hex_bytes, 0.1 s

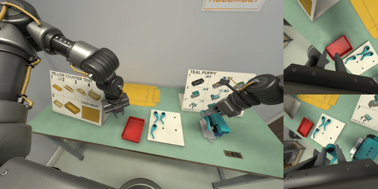R 298 382 282, -40 89 23, 81 22 55, 29. L -115 424 305, -1 100 6, 90 -2 44, 25. Base. Camera 606, 0 68 73, 100 0 0

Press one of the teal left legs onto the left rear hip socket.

7BD8D975385089675CD44800800800800800800C4B800800800
